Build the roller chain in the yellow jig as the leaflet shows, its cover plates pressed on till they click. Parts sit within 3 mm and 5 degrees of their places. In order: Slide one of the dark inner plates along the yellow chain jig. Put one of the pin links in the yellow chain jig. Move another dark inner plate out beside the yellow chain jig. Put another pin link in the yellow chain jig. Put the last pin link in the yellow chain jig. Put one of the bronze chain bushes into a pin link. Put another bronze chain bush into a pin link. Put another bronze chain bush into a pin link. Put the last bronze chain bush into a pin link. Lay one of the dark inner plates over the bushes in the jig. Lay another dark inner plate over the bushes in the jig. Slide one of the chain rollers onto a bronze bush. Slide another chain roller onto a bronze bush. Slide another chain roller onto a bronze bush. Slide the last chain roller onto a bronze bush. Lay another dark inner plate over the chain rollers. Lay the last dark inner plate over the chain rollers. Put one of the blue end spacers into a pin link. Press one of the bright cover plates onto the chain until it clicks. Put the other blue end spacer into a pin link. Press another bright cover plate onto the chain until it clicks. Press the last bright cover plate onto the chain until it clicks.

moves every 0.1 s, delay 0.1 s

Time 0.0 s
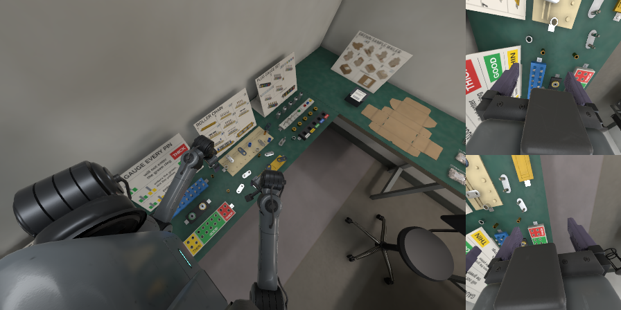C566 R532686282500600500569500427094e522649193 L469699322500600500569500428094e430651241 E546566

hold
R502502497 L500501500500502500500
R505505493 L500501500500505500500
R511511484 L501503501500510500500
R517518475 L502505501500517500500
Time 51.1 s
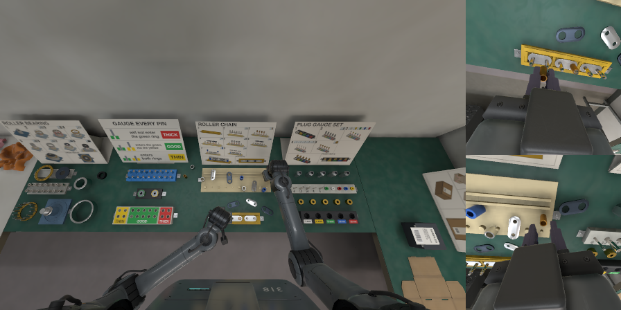C568 R549722304500600500597500526029e557650216 L485713252499600500600501499016e416647197 E500569

R500519500 L505512497
R500516500 L503512498
R500510500500500500481 L501512498
R500504501 L500513499500500499500
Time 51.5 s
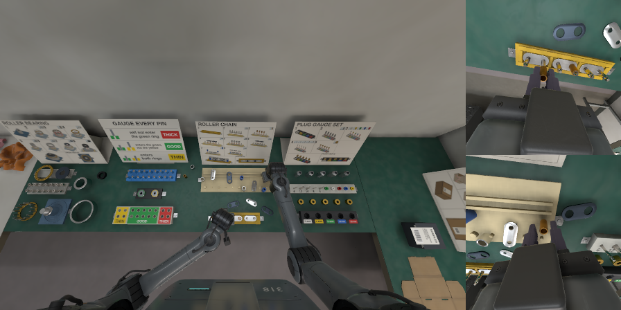C568 R549729304500600500597500526029e556650217 L487717251499600500600501500016e418647197 E500569

R500501501 L500514501
L500516500
L500517500500500500500
L500513500
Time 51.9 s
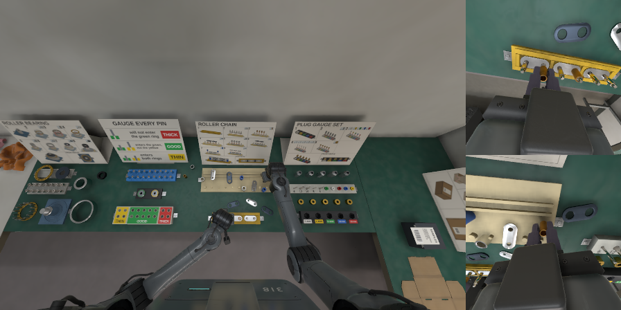C568 R549730305500600500597500526016e556650218 L487724251500600500600500500016e421647194 E500569

L500508500
R500500500500500500494
L500501500
hold
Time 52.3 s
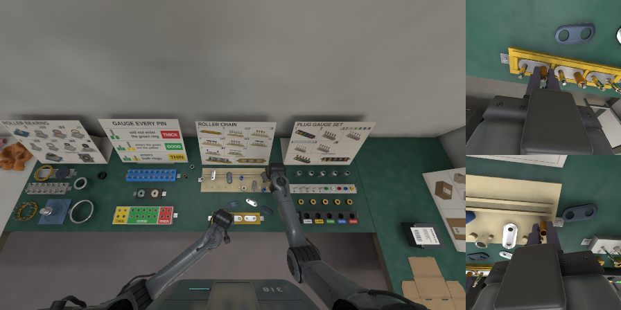C568 R549730304500600500597500526016e556650218 L487728251500600500600500500016e423647193 E500569

hold
hold
hold
hold
L500500500500500500510
L500500500500500500508
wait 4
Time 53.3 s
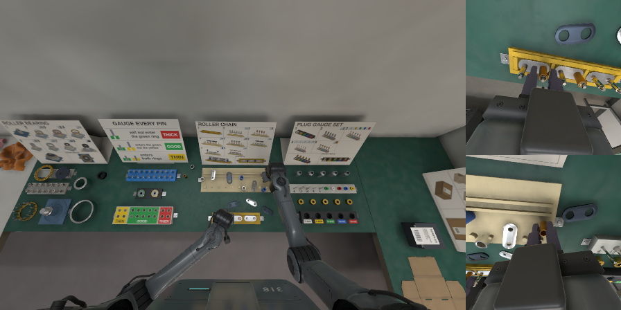C568 R549730305500600500597500526016e556650218 L487728251500600500600500500024e423647193 E500569

hold
hold
R500494500 L500494500
R499487499 L500487500
R497477494 L500477500
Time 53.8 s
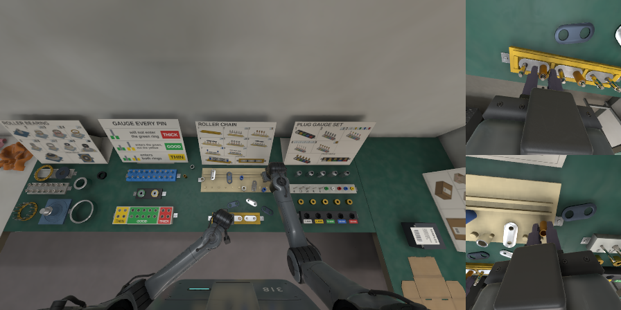C568 R549729304500600500597500526016e556650218 L487726251500600500600500500024e423647194 E500569

R493471487 L498469502500500500505
R483476472 L491466509
R474484458 L481469517
R470491449 L470481528
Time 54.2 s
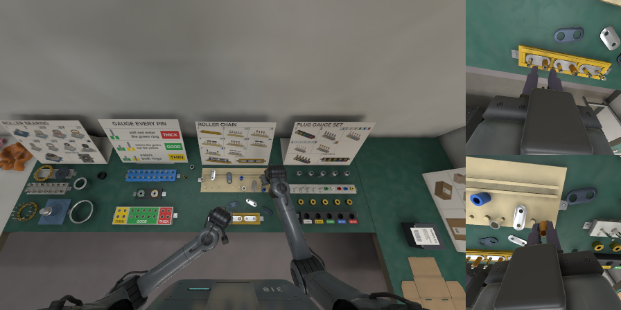C568 R543717296500600500597500526016e558650209 L484712254500600501600500500024e417647196 E500569

R470493448 L462493537
R471494449 L458499541
R472494451 L456500542
R474495456 L456501542
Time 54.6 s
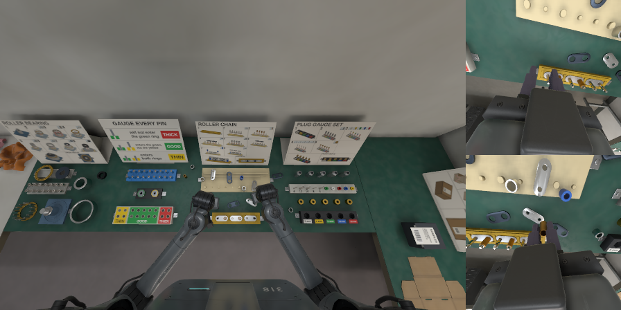C568 R530714273500600500597499526016e567648193 L468709270500600500600500500029e422647192 E500569

R478495463 L457501542
R482496470 L457500543
R486497477 L456501542
R491498485 L457505541
